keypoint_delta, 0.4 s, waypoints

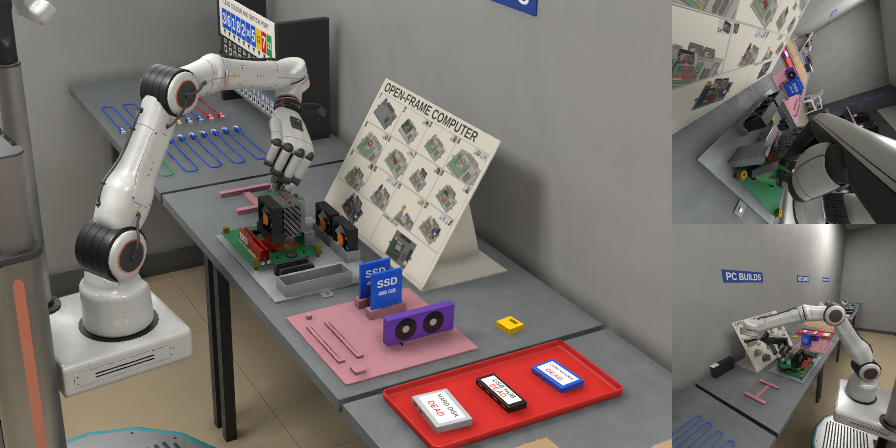R -138 981 2287, -39 88 -25, 44 -6 -89, 0, tips 16 59 175, 23 79 177, 9 64 90, -14 61 80, -31 59 73. Base. Camera 1888, 0 42 91, 100 0 0

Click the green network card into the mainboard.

R499501500504503505503500495t515540480i508462480m500499500r500500500l501500501 B500500500
